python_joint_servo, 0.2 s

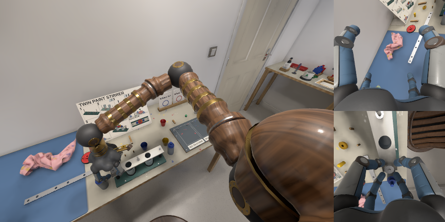R joints 17 93 -105 120 85 -75 -24, 472 67 119, -1 0 -100, -59 80 1, 42, tips 0 -31 179, 31 0 179, 0 31 179, -31 0 179. L joints 105 54 -65 116 -80 79 -119, 556 537 310, 66 -53 -54, -56 -82 12, 195, tips 0 110 179, 110 0 179, 0 -110 179, -110 0 179. Torso joints 340. Base. Camera 108 -36 770, 64 -35 -68, -48 -88 0
right.servo_j([0.296, 1.624, -1.834, 2.089, 1.491, -1.313, -0.412])
right.gripper.move(0.042)
right.move_thumb(0.000, -0.031, 0.179)
right.move_index(0.031, 0.000, 0.179)
right.move_middle(0.000, 0.031, 0.179)
right.move_ring(-0.031, 0.000, 0.179)
left.servo_j([1.828, 0.935, -1.129, 2.021, -1.403, 1.384, -2.068])
left.gripper.move(0.195)
left.move_thumb(0.000, 0.110, 0.179)
left.move_index(0.110, 0.000, 0.179)
left.move_middle(0.000, -0.110, 0.179)
left.move_ring(-0.110, 0.000, 0.179)
torso.move(0.340)
base.move(0.000, 0.000, 0.000)

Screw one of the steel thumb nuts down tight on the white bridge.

right.servo_j([0.295, 1.623, -1.835, 2.086, 1.492, -1.314, -0.523])
right.gripper.move(0.035)
right.move_thumb(0.000, -0.028, 0.178)
right.move_index(0.028, 0.000, 0.178)
right.move_middle(0.000, 0.027, 0.178)
right.move_ring(-0.028, 0.000, 0.178)
